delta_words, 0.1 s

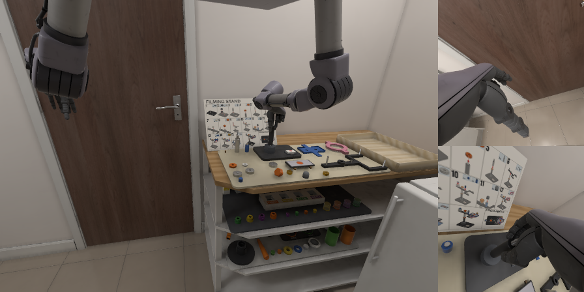R 274 314 1001, 0 100 -1, 51 0 86, 29, tips 15 23 125, 22 67 125, 5 68 125, -12 41 58, -28 39 52. L -599 199 805, 0 100 0, 44 0 -90, 96, tips 15 12 123, 26 -105 124, 5 -106 125, -16 -106 122, -40 -102 103. Base. Camera 471, 0 38 92, 100 -1 0

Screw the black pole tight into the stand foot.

R away 1 ccw 26 close 1t500501500i500501500m500501500r500498507l500499505 L right 0 B500500500
